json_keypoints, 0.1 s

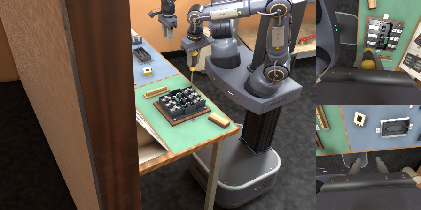R 339 -291 1028, 0 0 -100, 0 -100 0, 45. L 384 14 1066, 0 0 -100, 100 5 0, 29. Base. Camera 1146 1092 1915, -36 -67 -64, -88 48 0
{"right": {"points": [339.6, -290.9, 1147.7, 339.3, -257.8, 1027.8, 339.6, -323.3, 1027.6]}, "left": {"points": [384.2, 14.3, 1186.2, 408.4, 15.8, 1066.1, 359.6, 13.1, 1066.2]}, "base": [0.0, 0.0, 0.000]}

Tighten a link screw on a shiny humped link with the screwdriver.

{"right": {"points": [339.6, -290.7, 1147.7, 339.3, -257.6, 1027.8, 339.6, -323.1, 1027.7]}, "left": {"points": [384.7, 14.4, 1185.5, 394.5, 15.2, 1065.5, 374.3, 14.1, 1065.6]}}
